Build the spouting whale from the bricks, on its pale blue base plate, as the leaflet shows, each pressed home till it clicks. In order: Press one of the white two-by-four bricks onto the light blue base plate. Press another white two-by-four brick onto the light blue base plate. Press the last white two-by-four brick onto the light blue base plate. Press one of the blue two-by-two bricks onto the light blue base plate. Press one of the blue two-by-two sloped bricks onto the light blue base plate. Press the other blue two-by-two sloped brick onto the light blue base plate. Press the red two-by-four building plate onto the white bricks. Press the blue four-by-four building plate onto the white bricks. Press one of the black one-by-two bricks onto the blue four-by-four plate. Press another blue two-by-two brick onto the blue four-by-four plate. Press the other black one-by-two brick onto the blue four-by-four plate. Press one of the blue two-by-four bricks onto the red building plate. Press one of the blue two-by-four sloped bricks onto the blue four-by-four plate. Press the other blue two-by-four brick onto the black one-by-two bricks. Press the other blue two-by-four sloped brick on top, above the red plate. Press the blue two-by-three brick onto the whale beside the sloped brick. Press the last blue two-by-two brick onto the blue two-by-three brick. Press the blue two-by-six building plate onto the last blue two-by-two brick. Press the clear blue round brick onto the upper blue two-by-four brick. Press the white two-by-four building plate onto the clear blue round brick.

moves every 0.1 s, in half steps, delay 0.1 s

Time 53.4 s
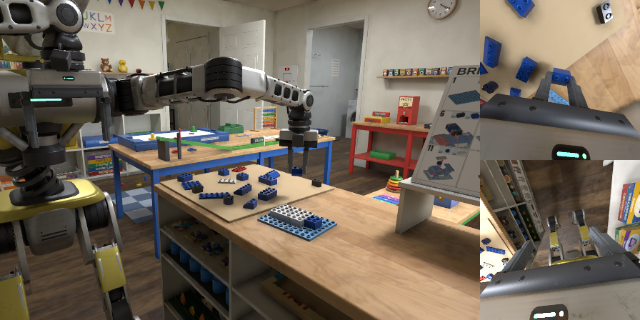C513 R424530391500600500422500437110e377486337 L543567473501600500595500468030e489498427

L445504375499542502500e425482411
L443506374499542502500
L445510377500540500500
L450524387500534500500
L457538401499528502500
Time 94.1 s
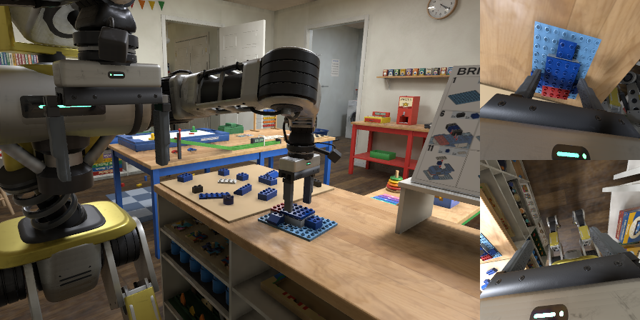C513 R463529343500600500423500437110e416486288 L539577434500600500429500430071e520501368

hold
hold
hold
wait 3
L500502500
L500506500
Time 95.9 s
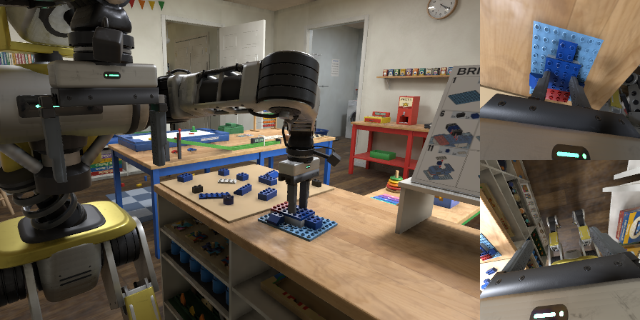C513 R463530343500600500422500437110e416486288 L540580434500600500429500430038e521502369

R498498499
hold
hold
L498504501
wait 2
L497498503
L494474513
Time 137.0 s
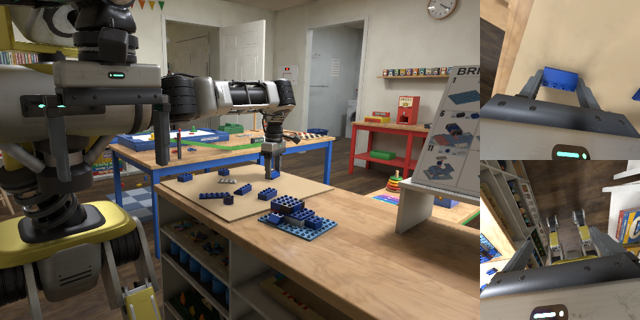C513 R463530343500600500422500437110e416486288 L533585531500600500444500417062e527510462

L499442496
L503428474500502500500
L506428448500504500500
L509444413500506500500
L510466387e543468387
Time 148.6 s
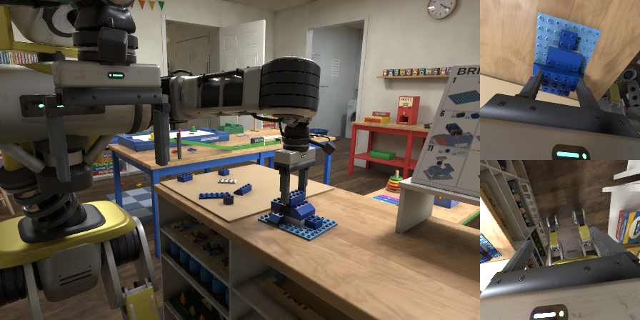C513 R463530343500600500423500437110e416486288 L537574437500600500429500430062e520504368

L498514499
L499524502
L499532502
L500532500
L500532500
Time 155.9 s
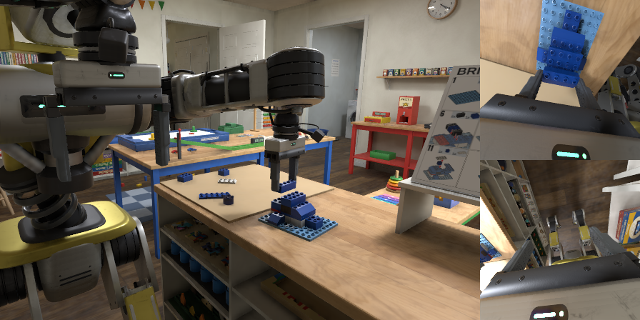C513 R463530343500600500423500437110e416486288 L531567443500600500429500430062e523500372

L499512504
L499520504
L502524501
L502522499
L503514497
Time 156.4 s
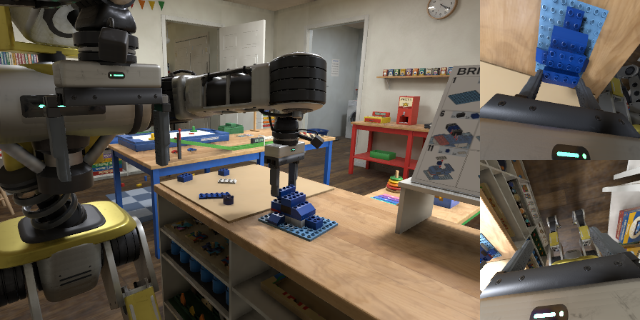C513 R463530343500600500422500437110e416486288 L531572443500600500429500430062e524502373

L501508496
L499506498
L497504497
L497502497
L501506498
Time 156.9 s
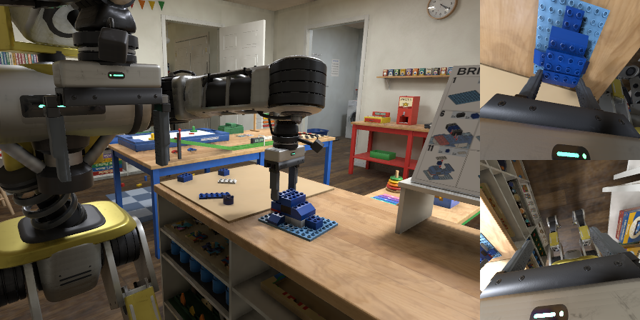C513 R463530343500600500422500437110e416486288 L531574443501600500429500430062e524503372

L502514501
L502522501
L502530501
L502532501
L502532501
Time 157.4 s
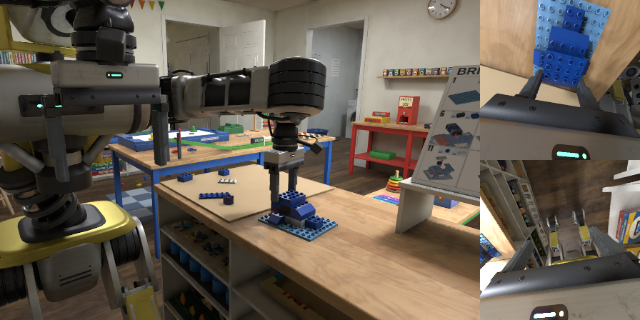C513 R462530342500600500422501437110e416486288 L531575443501600500429500430063e525504373

hold
hold
L502516501
L502504501
L502500501
L501500502499502502510
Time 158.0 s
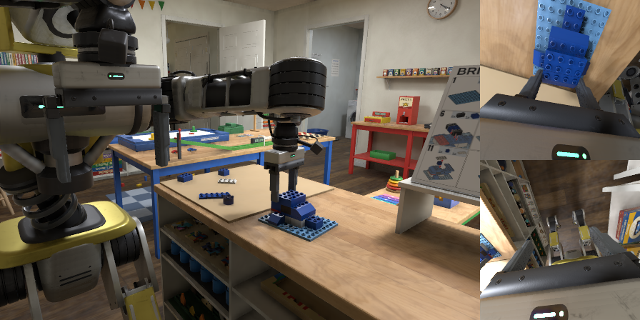C513 R463530343500600500422500437110e416486288 L531575443501600500429500430063e524504373

L501500502499500502508
L500500500
hold
L500494500
L500472500
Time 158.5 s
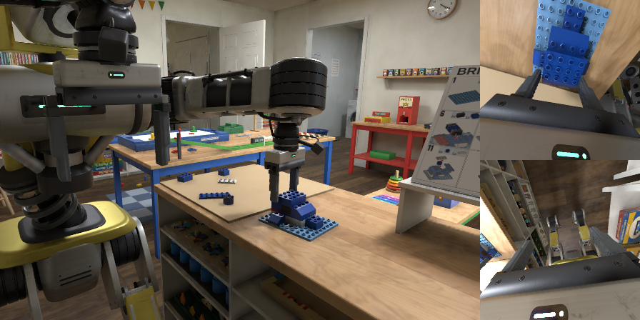C513 R463529343500600500422500437110e416486288 L531574443500600500429500430071e524503373

L498446506501504498500
L486436527500512500500
L474444557500520500480
L463466587500528500500
L454486608500534500500
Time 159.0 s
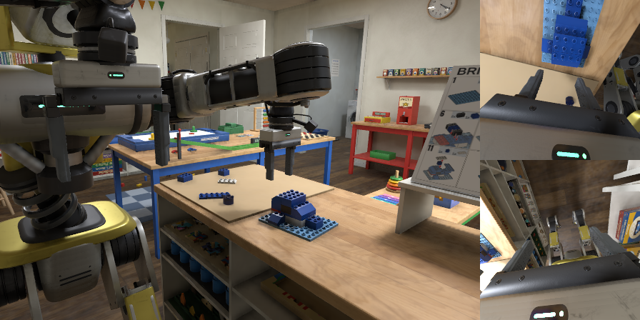C513 R463530343500600500423500437110e416486288 L526561454501600500420500440051e530496383

L445500616500538500500
L438508614502542501500
L431512608502546501500
L426512604502548501500
L419512598500550500500
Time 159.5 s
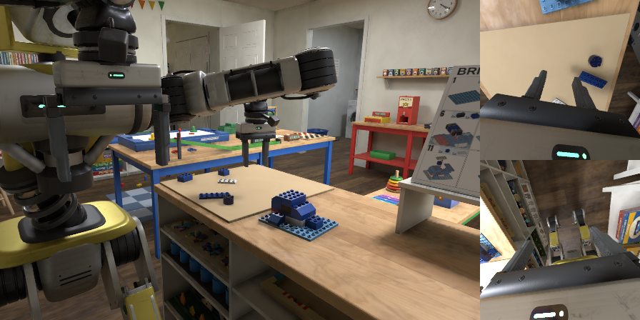C513 R463530343500600500423500437110e416486288 L509562484500600500403500476051e539496419

L412512594502550501500
L405512588502550501500
L403512581502548501500
L396512575502548501500
L392512570502546501500
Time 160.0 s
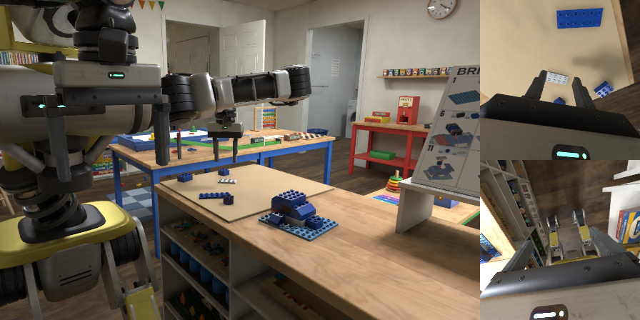C513 R463530343500600500423500437110e416486288 L484566507500600500402500521051e532503453

L388514560500542500500
L388520552500540500500
L398536547502536501500
L413548538502528501500
L446550522502518501500
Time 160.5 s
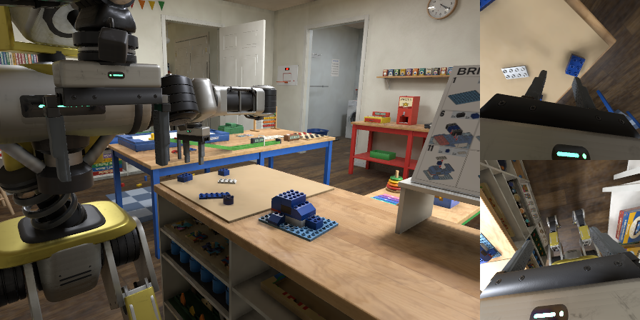C513 R463530343500600500422500437110e416486288 L457573520500600499415501552051e513515476

L478544511502510501500
L498526501
hold
hold
hold
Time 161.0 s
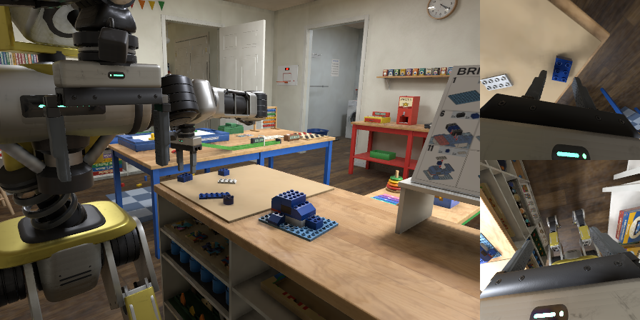C513 R463530343500600500422500437110e416486288 L454579522500600500417500556051e511517478

L498514499
L497528497500498500500
L497530497
L498522499
L500512500
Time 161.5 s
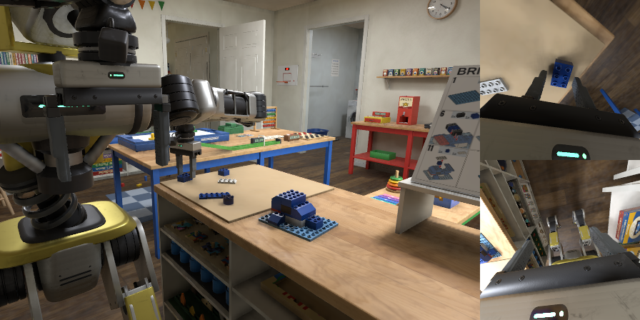C513 R463530343500600500423500437110e416486288 L453584521500600500417500555051e510518479

hold
hold
L500500500500500500460
L500500500500500500460
L500500500500500500467
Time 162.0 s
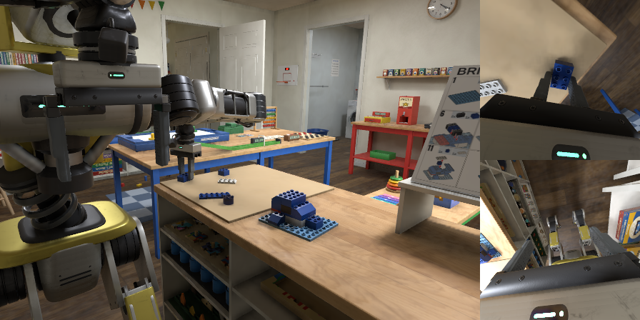C513 R463530343500600500423500437110e416486288 L453585521500600500417500555031e510518478

hold
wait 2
L500470500
L504442499
L526426488500492500500
L553428475500484500500
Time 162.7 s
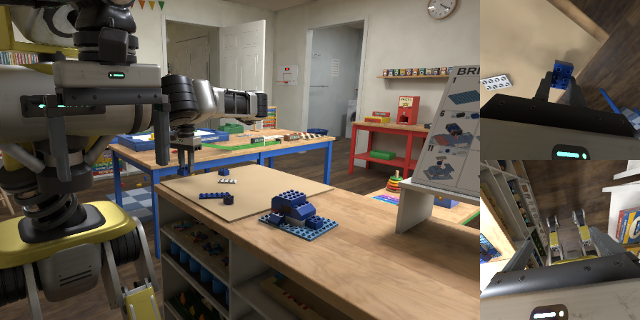C513 R463529343500600500423500437110e416486288 L455575520500600500416500554030e513515477

L583442461500476500500
L605464450498472499500
L613480444498468499500
L613486438498466499500
L610488431498464499500
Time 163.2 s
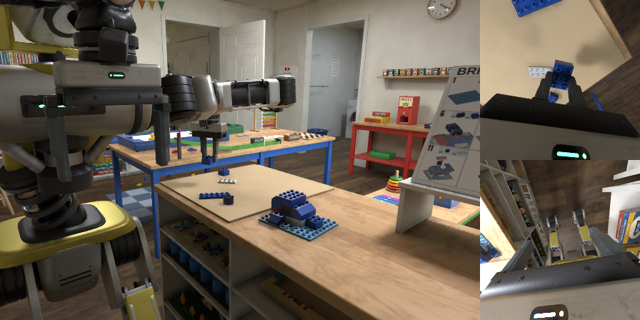C513 R463530343500600500423500437110e416486288 L482565507500600500404500529030e531503454

L609490426500462500500
L604490423500460500500
L601490418498458499500
L597490413498458499500
L593490410498458499500
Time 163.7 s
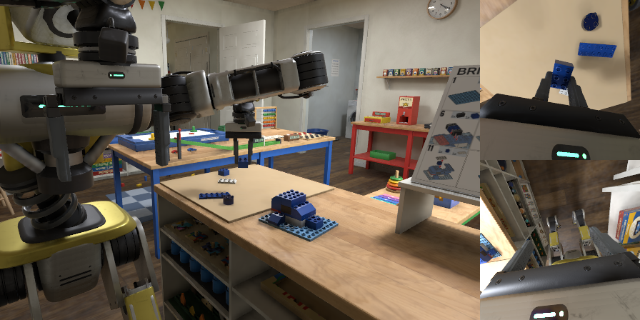C513 R463530343500600500423500437110e416486288 L509563485500600500400500493030e539494420

L589488404501458498500
L583488401501458498500
L580490398498460499500
L575490394498460499500
L570490391498462499500
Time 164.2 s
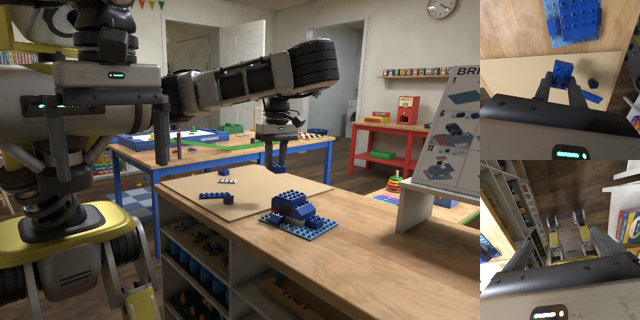C513 R463530343500600500422500437110e416486288 L531560458500600500410500457030e531495387

L564492387498464499500
L559500384498468499500
L554510388500470500500
L541534410500474500500
L529554440499480498500
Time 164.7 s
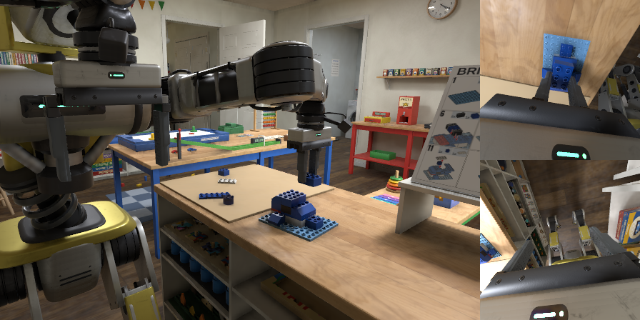C513 R463530343500600500422500437110e416486288 L546562429499600501426500433030e516500364

L516558471499490498500
L505548491
L500526500
L499508502
hold
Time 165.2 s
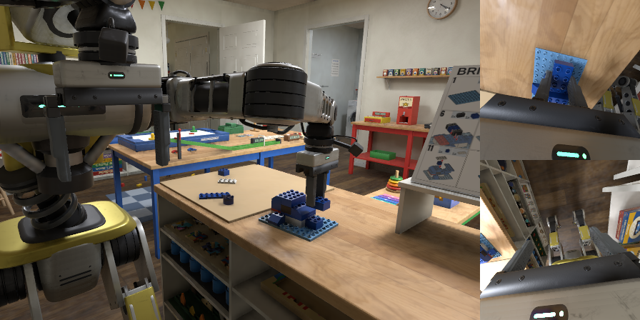C513 R463530343500600500423500437110e416486288 L548572425500600500429500430030e514506362

hold
L501508498
L503516497
L503526497
L500530500
L498526501
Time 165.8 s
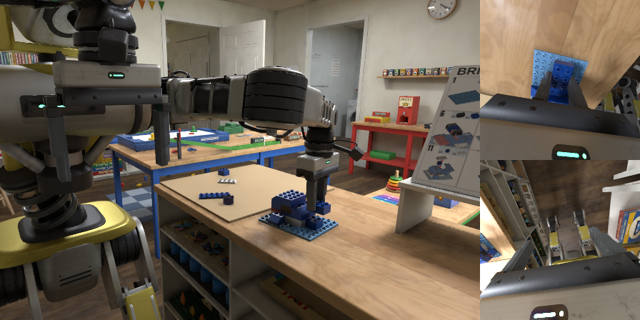C513 R463530343500600500422500437110e416486288 L548576425500600500429500430030e515509362

L497518503
L499512504
L501508502
L503504503
L503502503
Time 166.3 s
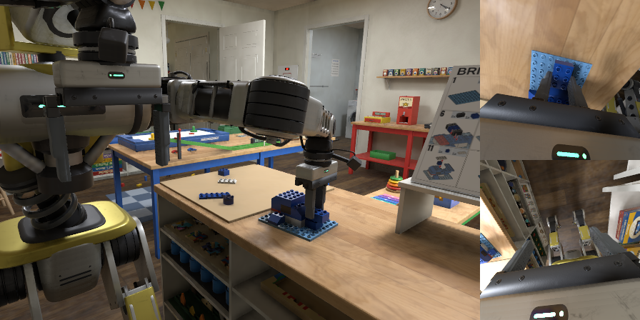C513 R463530343500600500422500437110e416486288 L548580426500600500429500430030e515511363

L501506502
L500512500
L499518498
L499524498
L498524499
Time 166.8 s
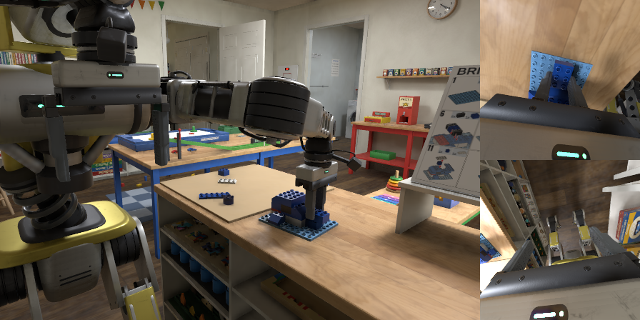C513 R463529343500600500422500437110e416486288 L548581426501600500429501430031e516511363

L498526499
hold
hold
L498512499
L498502499
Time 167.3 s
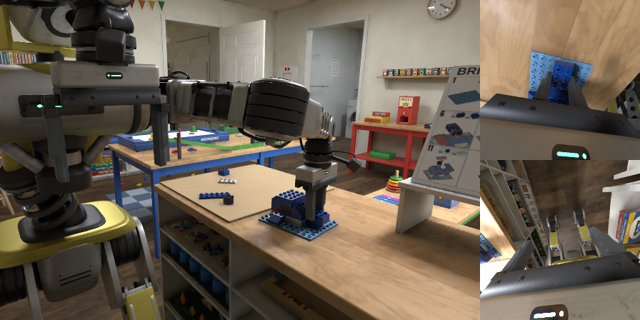C513 R463530343500600500423500437110e416486288 L548581426501600500429501430031e516511363

L498500499
L498498499499500502510
L498498499499500502509
hold
hold
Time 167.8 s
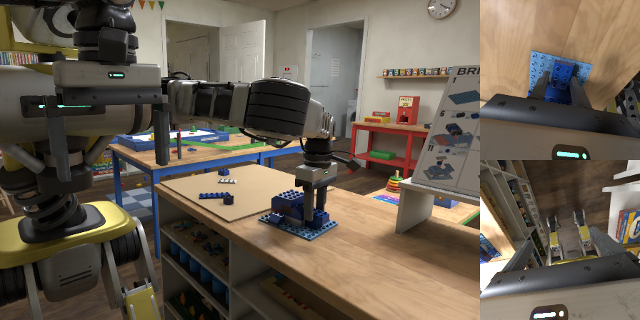C513 R463529343500600500422500437110e416486288 L548581426500600500429500430041e516511363

L500496500
L500470500
L500440500
L495418509e498448501
L487414525
L470436562
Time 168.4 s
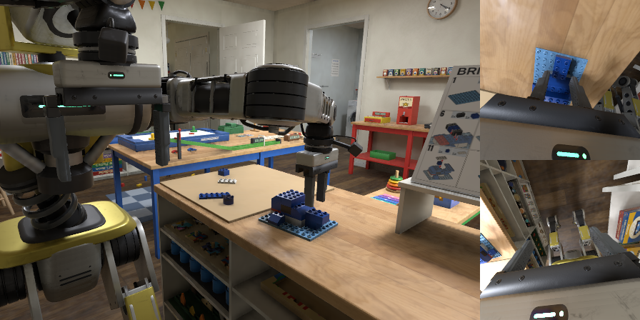C513 R463530343500600500422500437110e416486289 L547567427501600500429500430040e515502364

L453464597500498500511
L443490615499496502500
L440504620
L440510620502498501500
L438510620502496501500
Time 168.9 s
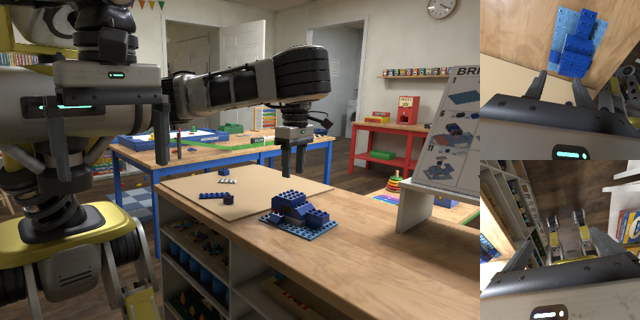C513 R463530343500600500423500437110e416486288 L534561454500600499430499429051e532498386

L438510620500496500500
L438510620500496500500
L437510617
L435510617502496501500
L435510617
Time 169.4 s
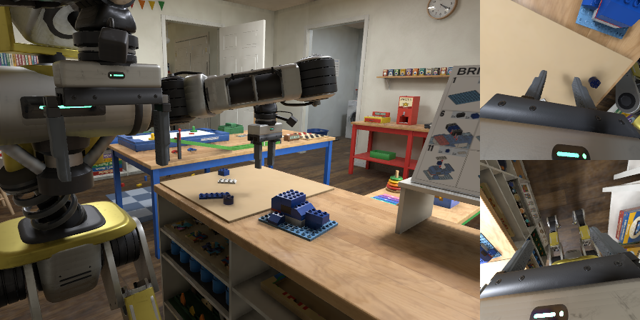C513 R463530343500600500423500437110e416486288 L517564486500600499432499426051e540500422

L434510619502496499500
L433512616502496499500
L433512616502496501500
L433512616502496501500
L434518612
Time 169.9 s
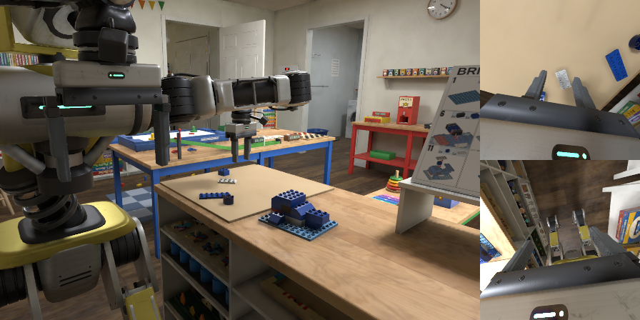C513 R463530343500600500423500437110e416486288 L499567517500600500435500424051e530507457

L441532602
L449546588500498500500
L470552556
L489546526502498499500
L502526507
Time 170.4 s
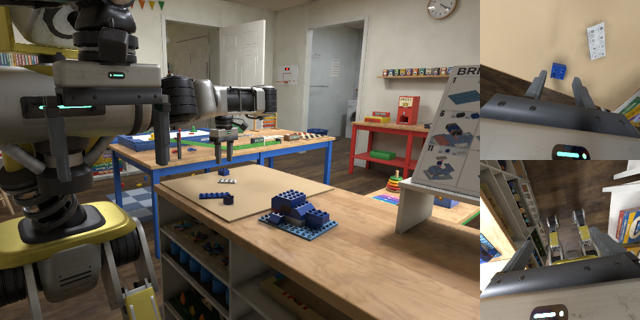C513 R463529343500600500423500437110e416486289 L486577539500600499436499423051e516514474

hold
hold
L502500501
L500502500
L498514499
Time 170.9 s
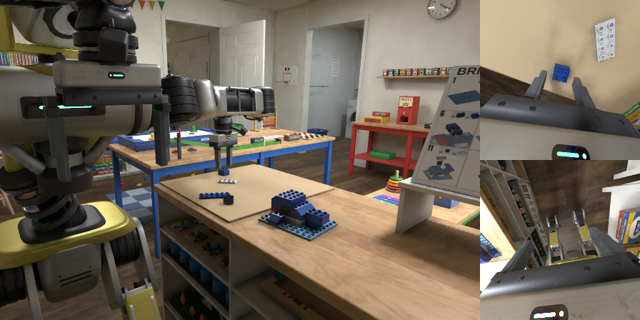C513 R463530343500600500422500437110e416486289 L486579539500600500436500423051e516514474

L498528501
L498528501
L500522500
L500512500
hold
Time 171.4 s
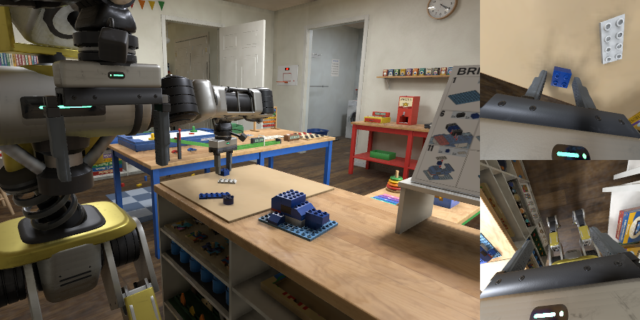C513 R463530343500600500423500437110e416486289 L486585540500600500436500423051e515515475

hold
L500500500500500500460
L500500500500500500460
L500500500500500500469
hold
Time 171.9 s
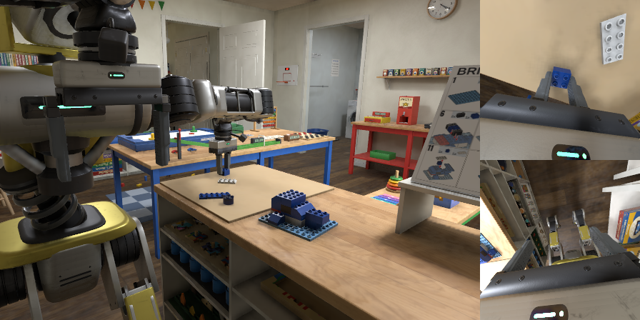C513 R463530343500600500422500437110e416486289 L486585540500600500436500423031e515515475

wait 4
L500472500
L501440496
L511422474
L525424447500502500500
L540440416
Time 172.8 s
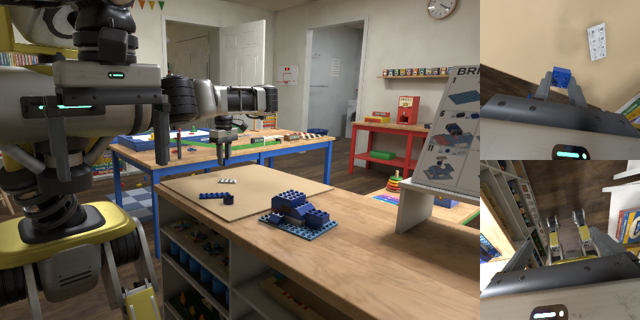C513 R463530343500600500422500437110e416486289 L488571534500600501436501423031e521511469

L550460393498504499500
L555474382498504501500
L556482381498504501500
L554484378498504501500
L554486378498506499500
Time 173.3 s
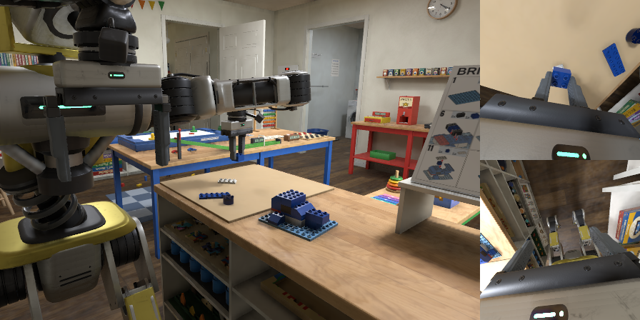C513 R463530343500600500422500437110e416486289 L502563504500600501433501425031e537503441

L556486379498506499500
L556486379498504501500
L556488379498504501500
L554492380498504499500
L550506387498504499500
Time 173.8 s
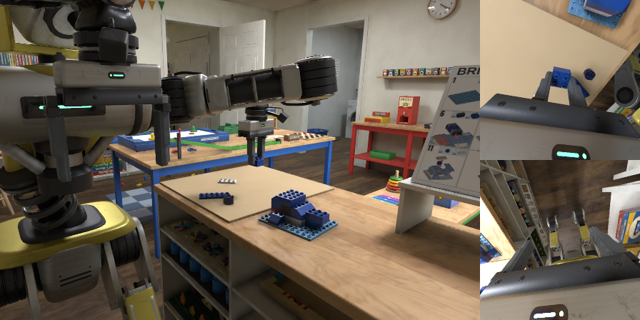C513 R463530343500600500422500437110e416486289 L517559472501600500430501429031e538499403

L544520400
L531532434499502502500
L517536467
L507524489
L501508496
